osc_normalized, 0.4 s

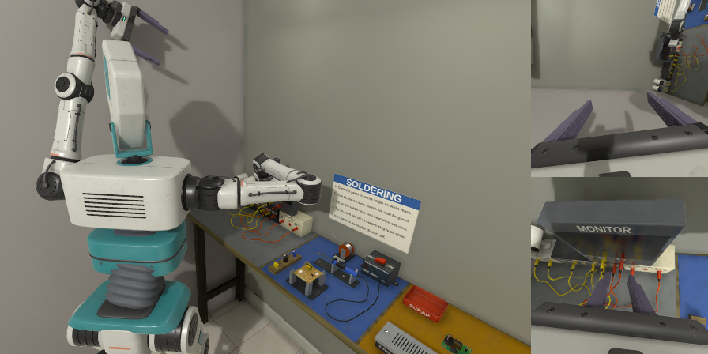R 479 -435 960, 45 -21 -87, -70 -69 -20, 40. L 452 41 1616, 62 -64 -45, -51 10 -85, 128. Base. Camera -722 -426 1516, 94 2 -34, 4 -100 4

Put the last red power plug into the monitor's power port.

[-0.225, 0.210, 0.115, 0.000, 0.000, 0.000, 0.38, 0.000, 0.000, 0.000, 0.000, 0.000, 0.000, -1.00, 0.000, 0.000, 0.000]
